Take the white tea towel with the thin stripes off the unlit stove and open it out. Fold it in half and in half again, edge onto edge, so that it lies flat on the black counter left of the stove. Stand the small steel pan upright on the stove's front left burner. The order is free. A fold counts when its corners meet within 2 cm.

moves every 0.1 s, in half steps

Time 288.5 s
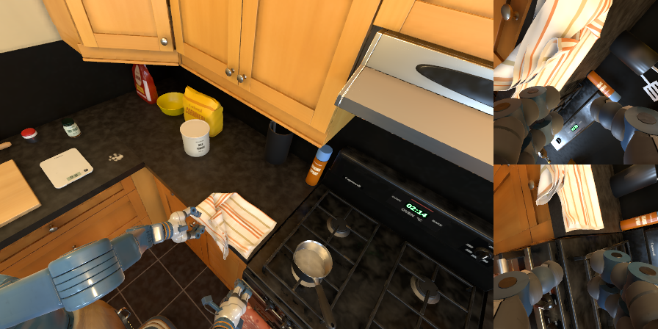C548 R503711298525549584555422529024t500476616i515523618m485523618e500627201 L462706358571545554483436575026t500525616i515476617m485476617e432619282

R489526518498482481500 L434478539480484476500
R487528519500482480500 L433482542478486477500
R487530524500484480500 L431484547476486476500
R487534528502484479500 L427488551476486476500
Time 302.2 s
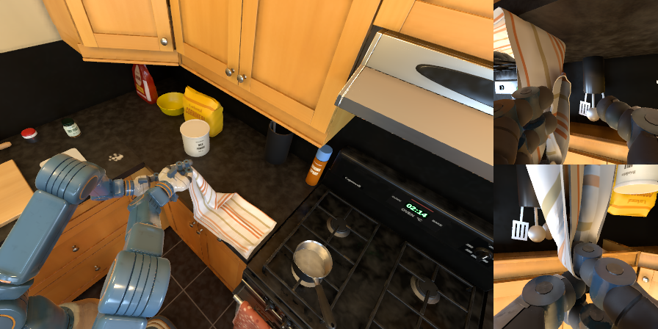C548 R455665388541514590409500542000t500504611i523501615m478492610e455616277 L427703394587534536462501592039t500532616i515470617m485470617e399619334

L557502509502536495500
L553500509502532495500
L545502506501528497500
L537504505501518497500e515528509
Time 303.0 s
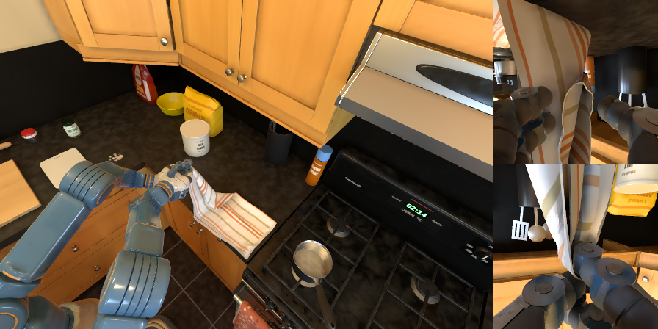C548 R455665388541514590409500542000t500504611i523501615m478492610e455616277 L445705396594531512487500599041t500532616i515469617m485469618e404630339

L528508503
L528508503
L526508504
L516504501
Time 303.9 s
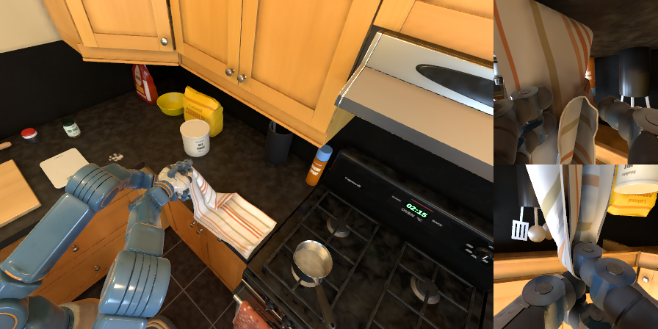C548 R455665388541514590409500542000t500504611i523501615m478492610e455616277 L451707397594531513487500599040t500532616i515470617m485469618e406633339

L502500504
L500500504t500495500i500504500m500505500
L500500504t500495500i500505500m500506500
Lt500495500i500505500m500506500
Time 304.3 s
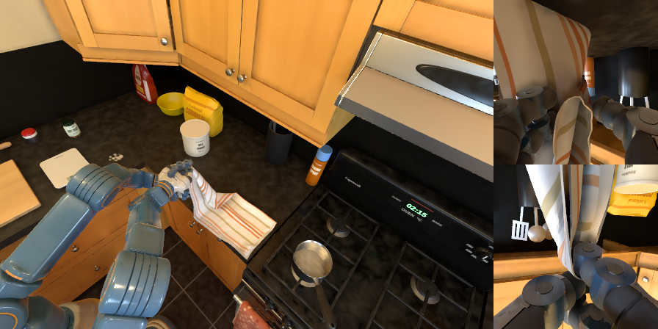C548 R455665388541514590409500542000t500504611i523501615m478492610e455616277 L451707398594531513487500599029t500526616i515474617m485475618e406633339

Lt500495500i500505500m500506500
Lt500495500i500505500m500506500
Lt500495500i500505500m500506500
Lt500495500i500505500m500506499
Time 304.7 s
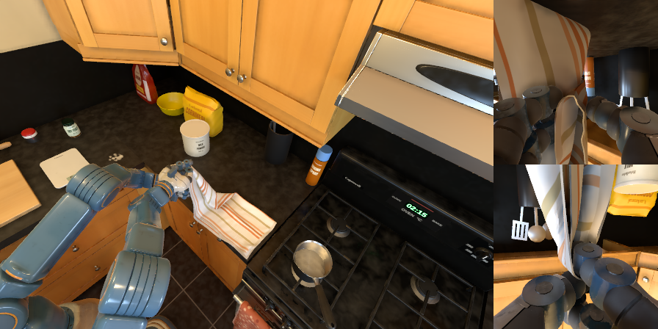C548 R455665388541514590409500542000t500504611i523501615m478492610e455616277 L451707398594531513487500599018t500521616i515479617m485481618e406634339

Lt500495500i500505500m500506499
Lt500495500i500505500m500507501
Lt500495500i500506500m500506503
Lt500495500i500507502m500507502
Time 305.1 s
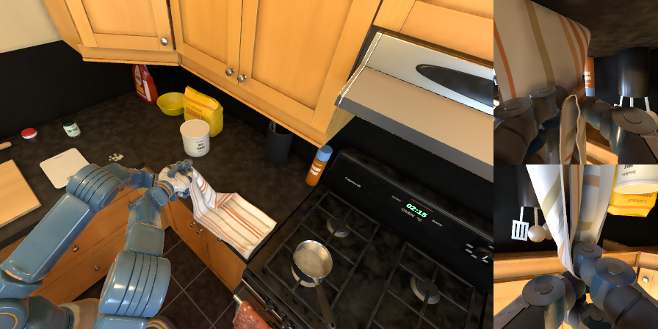C548 R455665388541514590409500542000t500504611i523501615m478492610e455616277 L451707398594531513487500599007t500515616i515485618m485486621e406634339

Lt500495500i500507502m500508499
Lt500495500i500508500
Lt500494500
Lt500494499i500506498m500503498
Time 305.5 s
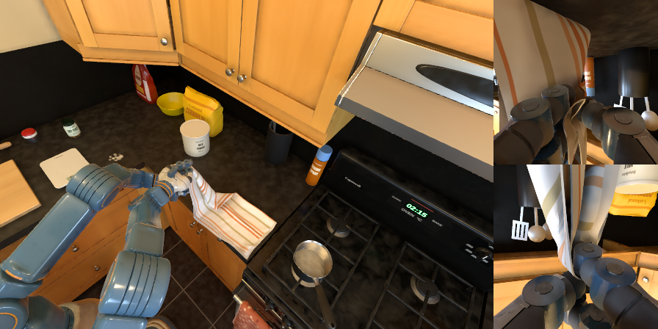C548 R455665388541514590409500542000t500504611i523501615m478492610e455616277 L451707398594531513487500599000t500510617i515491620m485492619e406634339

Lt500494500
hold
Lt500499499
Lm501500500
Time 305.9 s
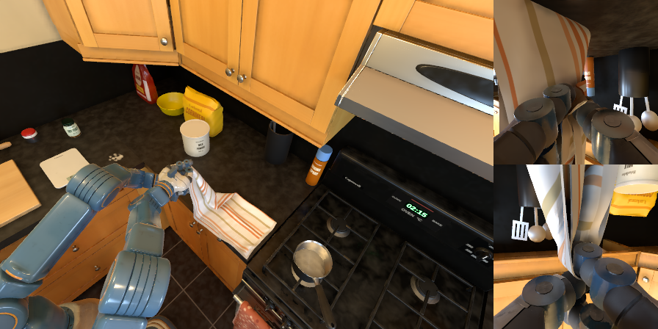C548 R455665388541514590409500542000t500504611i523501615m478492610e455616277 L451707398594531513487500599000t500508618i516491620m484491620e406634339

Lt500495497i500502499m501501499
Lt500487492i500508496m501507496
Lt500481487i499513493m500512493
Lt500480485i499515491m500514491
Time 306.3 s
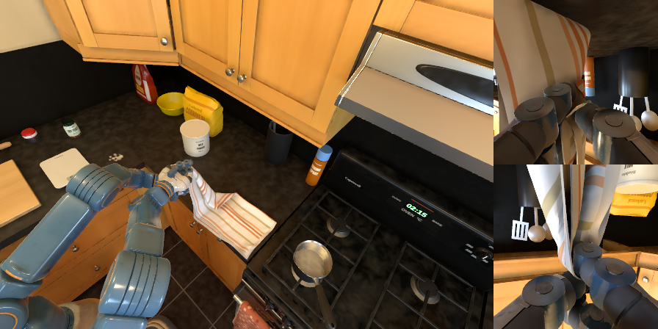C548 R455665388541514590409500542000t500504611i523501615m478492610e455616277 L451707398594531513487500599000t500505616i517492620m483491619e406634339

Lt500482486
hold
Lm503514492
Lt500484488
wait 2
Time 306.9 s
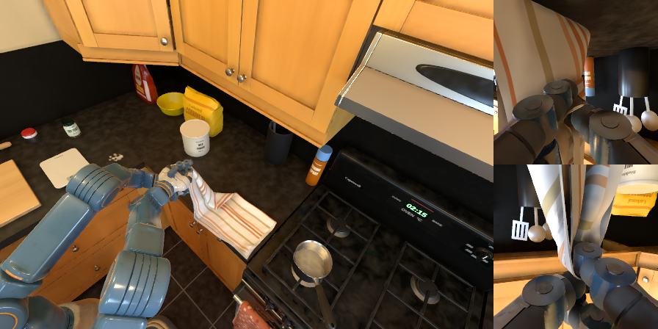C548 R455665388541514590409500542000t500504611i523501615m478492610e455616277 L451707398594531513487500599000t500502614i520493619m480492619e406634339

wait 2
Lt500487489
hold
R498500501 L500498504505502502500
R496502502500498500500 L500496509512502503500i494512493
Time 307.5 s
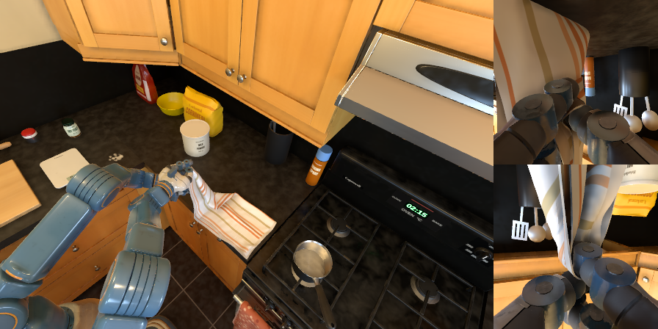C548 R455665388541514590409500542000t500504611i523501615m478492610e455617277 L451707399594531513487498599000t500500613i521494618m479494618e406634339

R494504505 L499494516521504503500
R493504508500496500500 L498492521529508506500
R492504510 L497490523534508506500
R492504510500496500500 L498490525534508506500
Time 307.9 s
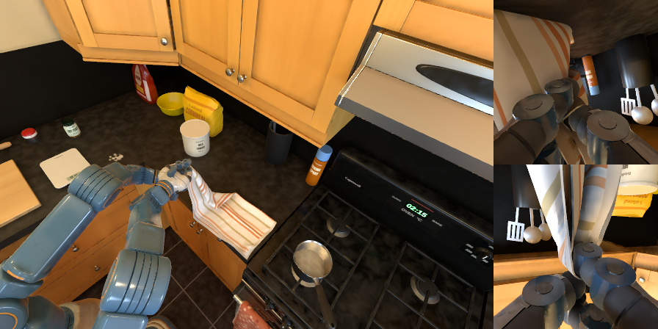C548 R453666390539514591408500539000t500504611i523501615m478492610e455618278 L451705403594532514493478597000t500500613i522494618m479494618e407635339

R490504511 L496490526534508506500
R492506510500496500500 L496490526536506506500e509510500
R491506509500496500500 L498490525536506506500m506511493
R493504508500496500500 L498490525535508508500
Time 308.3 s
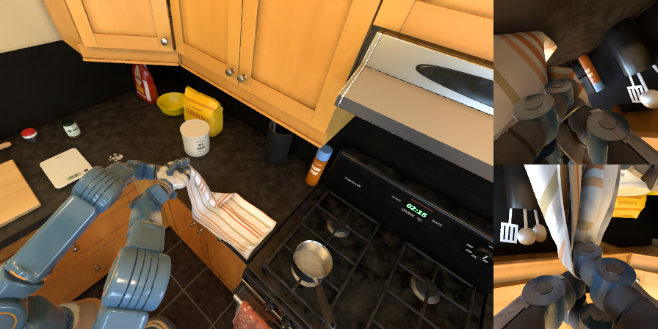C548 R451667392536514592407500537000t500504611i523501615m478492610e455619280 L451703409593532518500452588000t500500613i522494618m479494618e408637340

R492506510 L496490526535508508500
R490506511500496500500 L496490526536508506500
R490506511 L498490525536508506500
R492506510500496500500 L500490524535508508500
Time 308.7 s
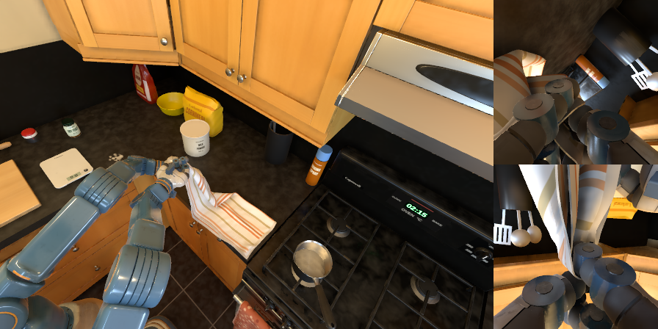C548 R450669395534514593406500534000t500504611i523501615m478492610e454621282 L450701415592532521508431572000t500499613i522495618m478495617e408639341

R492506510 L500488524535508508500
R492506510500496500500 L498488525534508506500
R488506512 L498488525534508506500
R490506511500496500500 L499488527536506506500
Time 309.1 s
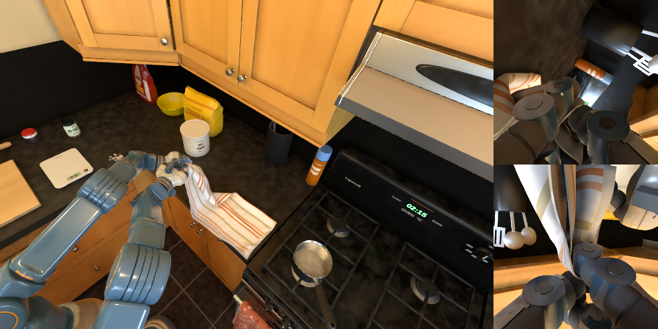C548 R448670398531514594405500532000t500504611i523501615m478492610e453623284 L450699421592532523517415550000t500499613i522495618m478495617e408642342

R490506511499496498500 L501486526536506507500
R490508511499496498500 L502486523534506511500
R488506512501496497500 L502486523534506511500
R489506514501494497500e503516507 L502486523534506511500
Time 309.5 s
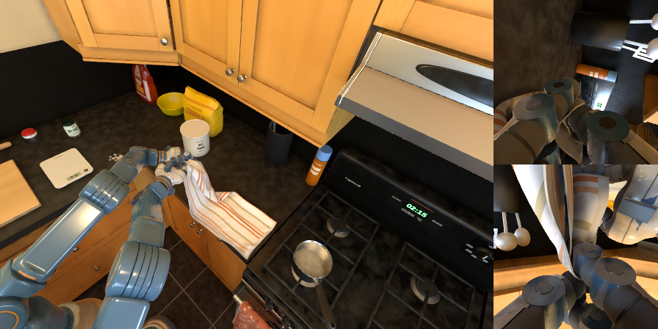C548 R445672400529514595404501529000t500504611i523501615m478492610e452626285 L451696426591532527525407525000t500499613i522495618m478495617e408644343

R489508514499494498500 L502486523533504514500
R491508513499494498500 L502484523534504515500
R488506512499494498500 L504484522533504514500
R488506512499494498500 L502484523533504514500
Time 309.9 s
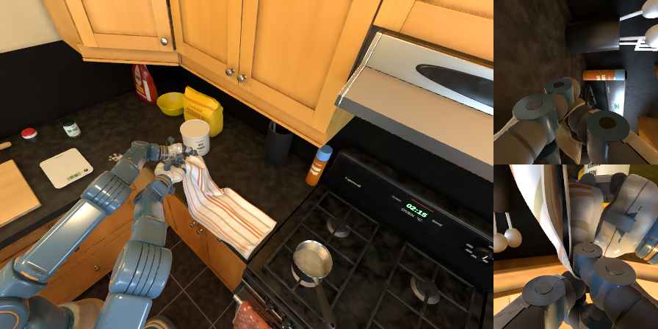C548 R443674404525514596403503524000t500504611i523501615m478492610e452629287 L451693432588534532536407500000t500499613i522495618m478495617e408645343

R488508512499494498500 L502484523534504513500
R489508514501494497500 L504482522534504513500
R489508514501494497500 L505482524533504514500
R489508514499494498500 L505482524533502514500
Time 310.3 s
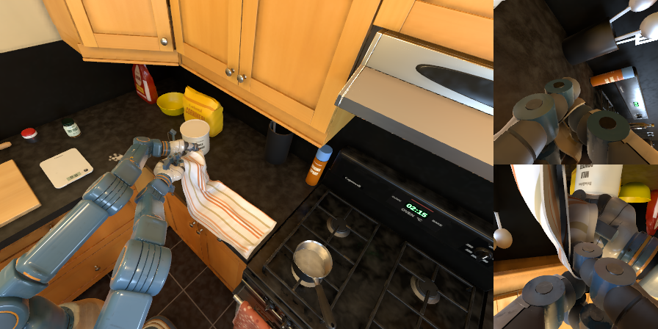C548 R441676407520514597402504520000t500504611i523501615m478492610e451632289 L452689437586534538545414475000t500499613i522495618m478495617e409647343

R487508515499494498500 L504484522533502514500e508512498
R487510515499494498500 L506482522535504515500
R489508514501494497500 L504482522535504515500
R489508514501494497500 L504482522533504514500
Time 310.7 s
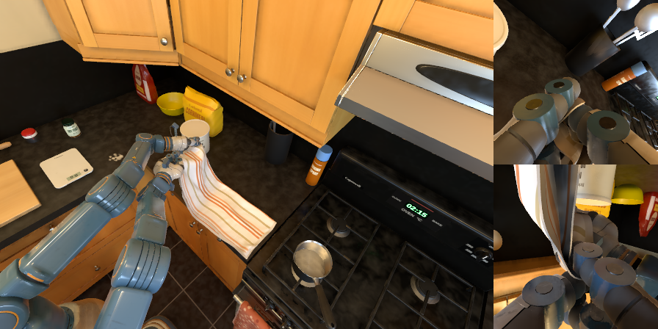C548 R438678410516514598401506516000t500504611i523501615m478492610e449635291 L453686442583533545553429453000t500499613i522495618m478495617e410649343

R487510515498496496500 L503482525533504514500
R487508515498496496500 L505482524533504514500
R488508512499494498500 L503484521530504513500
R492506510 L504486518527504510500
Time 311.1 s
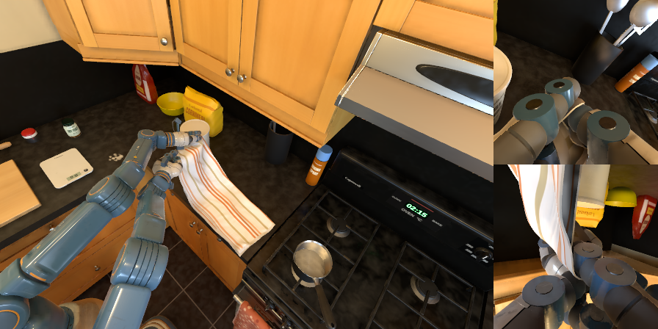C548 R436680414513514598401508512000t500504611i523501615m478492610e447639293 L454682448581530550558449436000t500499613i522495618m478495617e408652345

R494504507500496500500 L502490514521502508500
R495502504 L500492509513500505500
L499494503507500501500
R498500501
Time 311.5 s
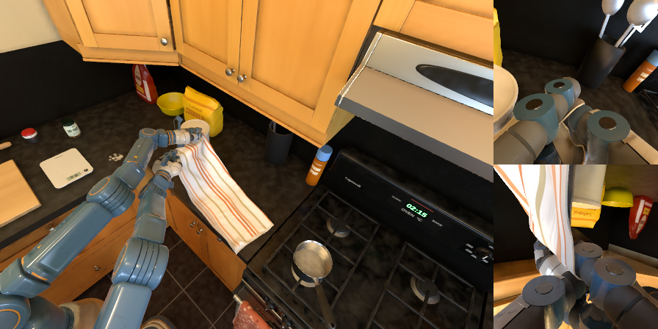C548 R435681415511514598401508510000t500504611i523501615m478492610e447641294 L455681450581528552559459430000t500499613i522495618m478495617e408653345

hold
hold
R499498498
hold
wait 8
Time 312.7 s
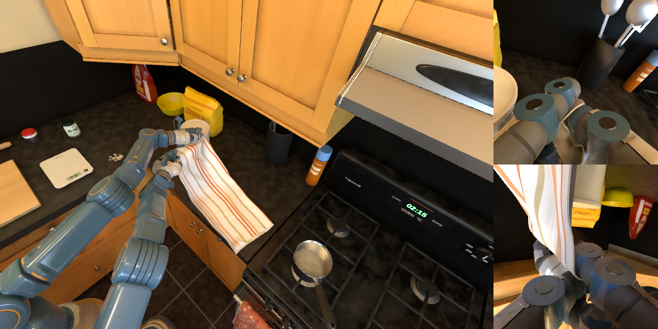C548 R435681415511514598401508510000t500504611i523501615m478492610e447641294 L455681450581527552559459430000t500499613i522495618m478495617e408653345

R516494488501502502500 L521494488502506504500
R534488478501502506500e539484484 L541488474503512507500
R547484472502502510500 L557484465505516506500
R550484470502504510500 L562484463505516506500
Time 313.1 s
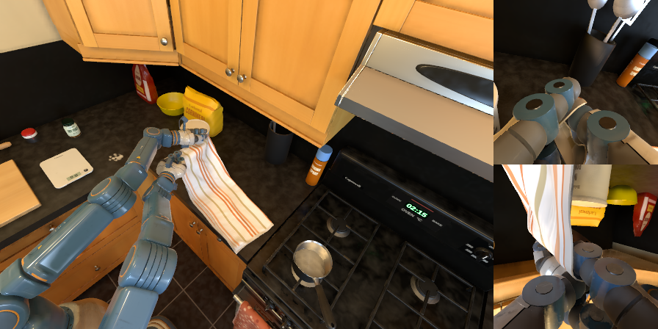C548 R440680412512514598401505511000t500504611i523501615m478492610e453638291 L461679447583529548556462426000t500499613i522495618m478495617e410652344

R548486471501504511500 L561486461505516506500
R549486468501504511500 L559486460505518506500
R549490464501504513500 L560490457504518509500
R550496460501504513500e551488468 L559494455503516507500
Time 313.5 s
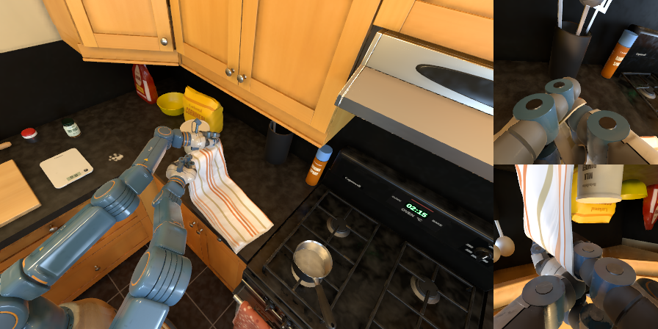C548 R452676404514514598401495515000t500504611i523501615m478492610e463633285 L476676437587533536546468417000t500499613i522495618m478495617e413652342

R549502458500504515500 L557498452504516505500
R547506454501506522500 L554500451503514503500
R545510450499508527500 L552506450503512501500
R545516449499506527500 L550510446503512501500
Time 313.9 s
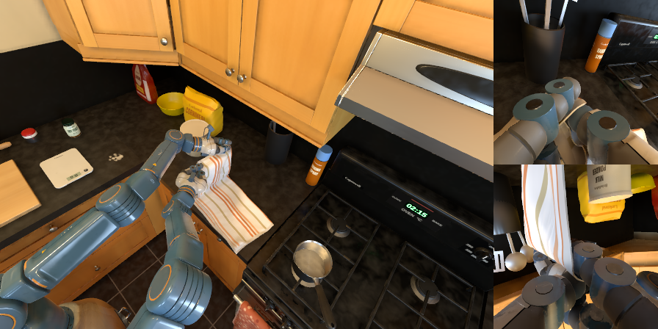C548 R462678396516516598403482518000t500504611i523501615m478492610e473630277 L487676428590534528539471412000t500499613i522495618m478495617e418652337

R545520449499506527500 L547514445503512501500
R546522446497508528500e549504458 L545516444503510501500
R541526446497508528500 L545520444504510500500
R541530446499506527500 L544524447504512500500
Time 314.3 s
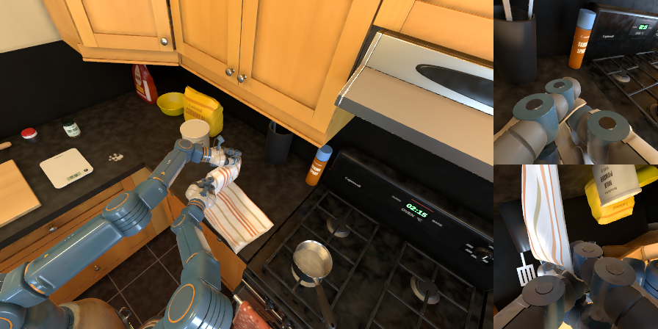C548 R473683383517521596412460525000t500504611i523500615m478492610e484631268 L499681414592534521531474408000t500499613i522495618m478495617e425651330

R538534449499508527500 L543528449503510501500
R536538455500508529500 L539530451502506499500e530516469
R533540456502510532500 L537534452502504499500
R533544456501512535500 L536538455
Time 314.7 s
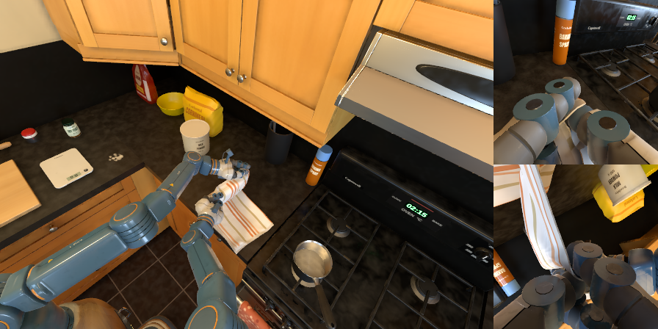C548 R481692372518525595425441530000t500504610i523500615m478492610e493636259 L508688403593534516525476406000t500499613i522495618m478495617e431654323

R530546460501512535500e539540465 L535540457502498499500e532530459
R529550462500512533500e537548465 L533544461e533544456
R528552465502512532500 L533546461502498499500e527548459
R526552466502512534500 L533546461e523548463
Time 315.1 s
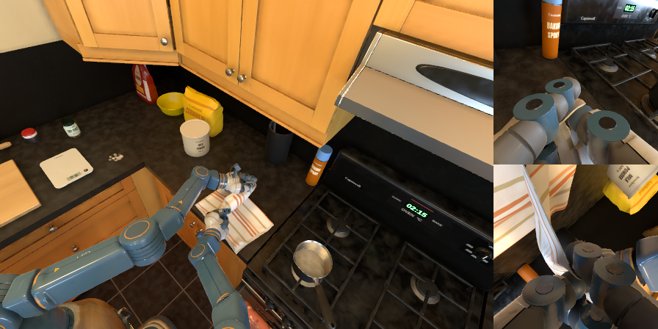C548 R488703364520530593446424536000t500504610i523500615m478492610e501646252 L516698394593534518526477406000t500499613i522495618m478495617e438663314

R524550467502512532500e516528482 L529546462502498499500e518544467
R523546468501510530500e523542468 L526542466e513538472
R517534475500506524500 L520532476502500499500e507530481
R512524483500504515500 L516522482502500499500e504520489
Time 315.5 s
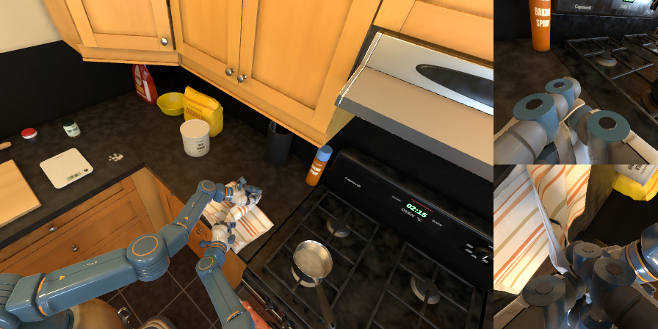C548 R493712357520534592467414539000t500504610i523500615m478492610e506655245 L522707387593533519527478406000t500499613i522495618m478496617e441671308

R504510494501502506500 L507510490e502512490
R499502498 L499502498e501504497
hold
hold
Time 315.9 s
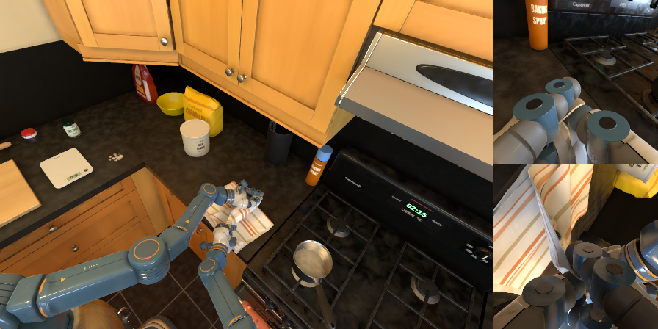C548 R494714356520534592470413539000t500504610i523500615m478492610e507656244 L523708386593533519527478406000t500499613i522495618m478496617e441672307

hold
hold
hold
hold
R491488509499498494500 L491488509
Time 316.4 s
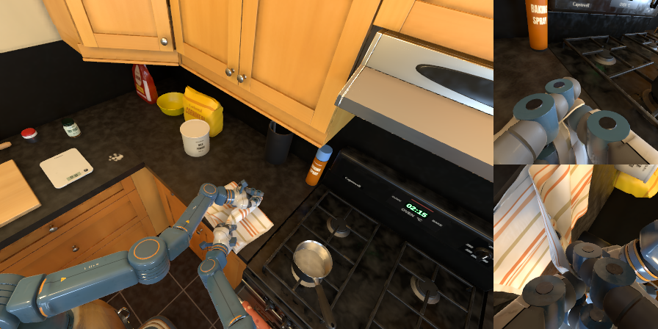C548 R494714357520534592470413539000t500504610i523500615m478492610e507656244 L523708386593533519527478406000t500499613i522495618m478496617e441672307

R481474520500496485500 L481476520
R472460530500492476500 L473464532
R466452536499490470500 L467456539498502501500
R463448539498490468500 L466452540
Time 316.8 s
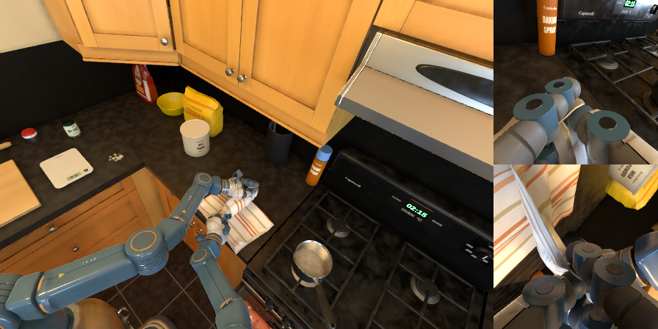C548 R487705364520531593451421537000t500504610i523500615m478492610e502649251 L516700394593533518526477406000t500499613i522495618m478496617e439668312

R462448542498488468500e466456540 L463452544498502501500
R462448542498488468500e465460538 L463454544
R460450543498488468500e462462537 L463456544498500501500
R461452544500488467500 L463458544498500501500
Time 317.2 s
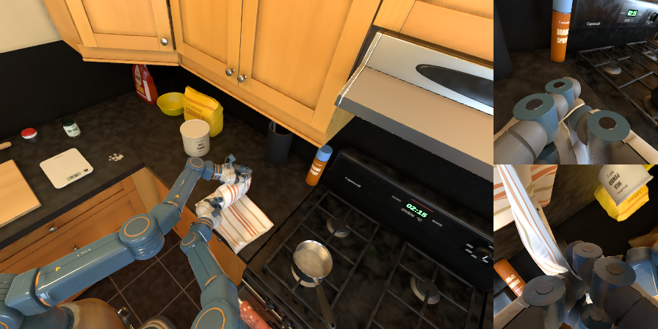C548 R480695372519527594432434532000t500504610i523500615m478492610e494639260 L509691402593534517526476406000t500499613i522495618m478496617e435663320

R458458543498488468500 L459462545
R456460547499490470500 L458462548497498499500
R453462550502492471500 L456466549497494499500
R450466554503492472500e452490544 L454468552497490499500
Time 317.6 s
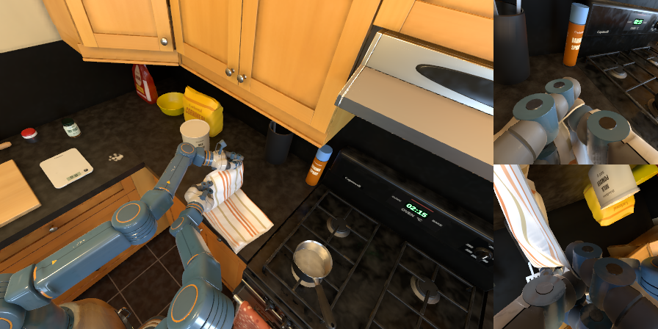C548 R469685385517522596414455525000t500504610i523500615m478492610e484633269 L499683414592534519529475408000t500499613i522495618m478496617e428660329

R449470557501494473500t500509492e450496545 L453472555497488499500
R447474557501494473500 L452476558497488499500
R444476559502492475500 L451480556497488499500
R445478558504492474500 L451480556497488499500
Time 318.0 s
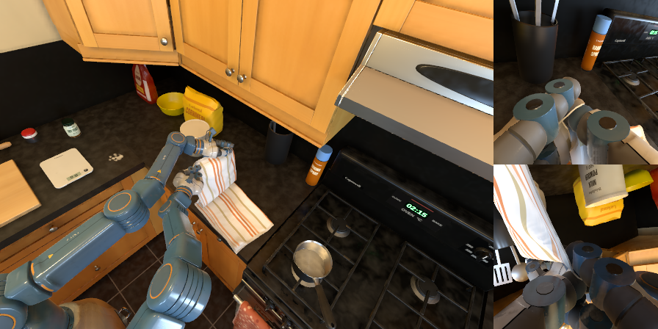C548 R457680398516517597406473520000t500504610i524500615m478492610e472633279 L488678427590534527537472411000t500499613i522495618m478496617e421658336

R448480555502494475500 L454482552497488499500
R459484545502496479500 L462486542497492499500
R470488531502496486500e472512520 L474490530499494498500
R484494514e491510509 L487492515
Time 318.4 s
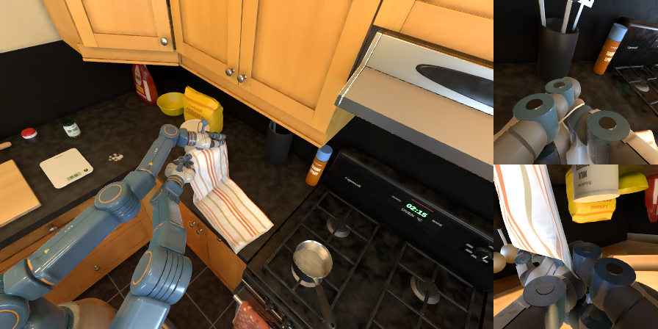C548 R449677407515514598402486517000t500504610i524500615m478492610e461635287 L480675435589534531542471414000t500499613i522495618m478496617e412658343

L499496503500498500500
hold
hold
hold
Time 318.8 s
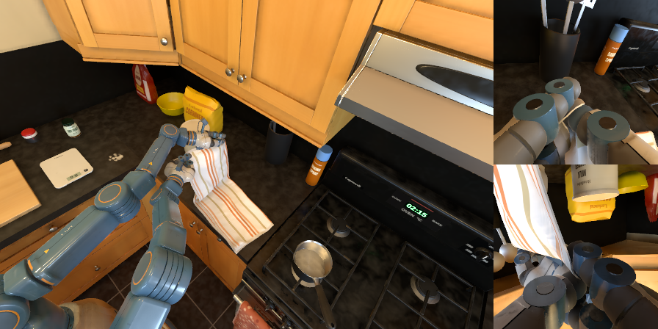C548 R449677407515514598402486516000t500504610i524500615m478492610e461636287 L480675436588534532542471414000t500499613i522495618m478496617e412658344

hold
hold
hold
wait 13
Le495488504
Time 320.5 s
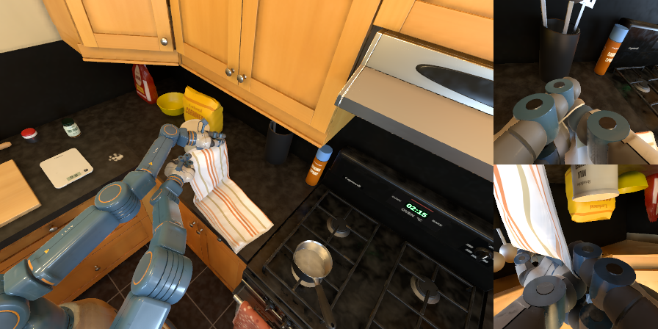C548 R449677407515514598402486516000t500504610i524500615m478492610e461636287 L481675435588534532542471414000t500499613i522495618m478496617e412658344

Le492480506
L499498498e492480506
Le491480504
Le489482505
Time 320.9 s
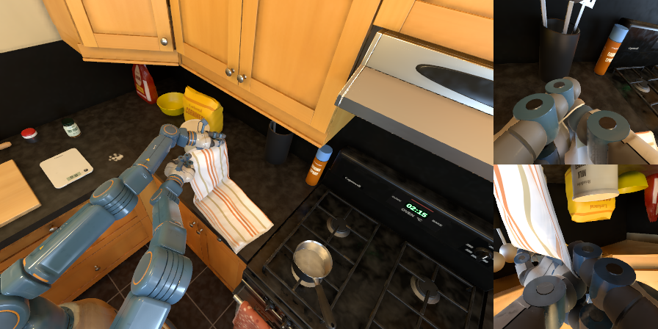C548 R449677407515514598402486516000t500504610i524500615m478492610e461636287 L481675435589534532542471414000t500499613i522495618m478496617e410654344

Le485482507
hold
Le484486509
hold
